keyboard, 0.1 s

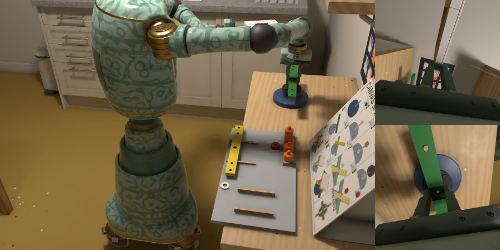R 381 776 1393, 0 100 0, -97 0 23, 29. L 250 695 1688, 100 3 -4, 3 -100 1, 15. Base. Camera 870, -3 57 82, 100 5 0

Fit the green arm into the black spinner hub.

R> a1 f3 x12 L> x8
